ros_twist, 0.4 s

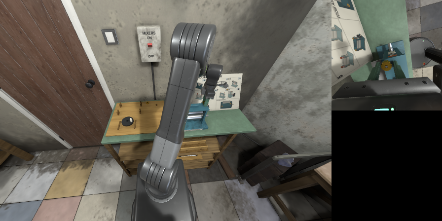R 470 -332 187, 0 0 -100, -99 15 0, 36. Base. Head -5 44. Camera -87 -9 684, 71 -7 -70, -9 -100 0

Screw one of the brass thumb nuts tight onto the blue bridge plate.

twist: {linear: {x: 0.000, y: 0.000, z: 0.000}, angular: {x: 0.00, y: 0.00, z: 0.01}}
gripper: {position: 0.000}
cmd_vel: {linear: {x: 0.000, y: 0.000}, angular: {z: 0.000}}
head: {pan: 0.00, tilt: 0.00}
